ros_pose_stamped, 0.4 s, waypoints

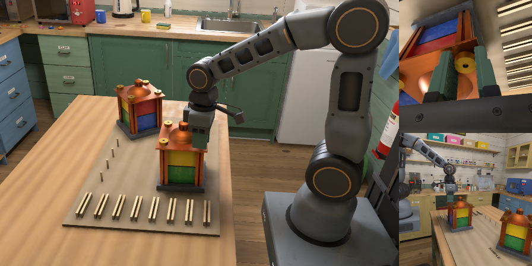R 364 -142 179, 0 0 -100, 16 99 0, 24. Base. Camera 363 598 649, 1 -86 -52, -100 -4 5
pose: {position: {x: 0.3642, y: -0.1418, z: 0.1789}, orientation: {x: -0.080, y: -0.997, z: 0.001, w: 0.000}}
gripper: {position: 0.0239}
base: {forward: 0.0000, left: 0.0000, turn_left: 0.000}

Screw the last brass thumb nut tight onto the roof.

pose: {position: {x: 0.3642, y: -0.1418, z: 0.1778}, orientation: {x: -0.052, y: -0.999, z: 0.001, w: 0.000}}
gripper: {position: 0.0389}
